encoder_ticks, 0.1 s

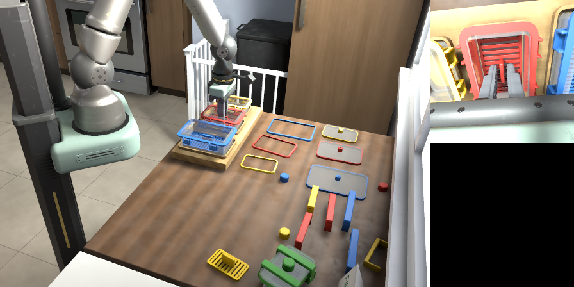R joints -14 24 -26 132 21 28 16, 406 -58 58, 0 0 -100, -69 -72 0, 14. Torso joints 496. Base. Camera -36 -1087 686, 31 78 -55, 93 -37 1
1891,2316,1757,3547,2285,2369,2225,14,496,0,0,2048

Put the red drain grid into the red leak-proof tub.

1891,2317,1758,3547,2285,2367,2225,20,496,0,0,2048
